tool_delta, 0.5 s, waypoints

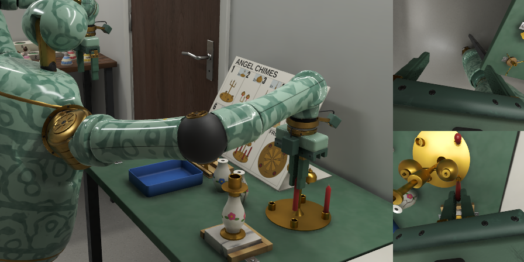R 231 518 1084, 0 100 0, 63 0 -78, 11. L -349 434 1714, 0 100 0, 54 0 -84, 110. Base. Camera 636, 0 35 94, 100 -1 0

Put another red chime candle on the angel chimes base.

R501500508500500500489 L500501499500500500500 B500500500
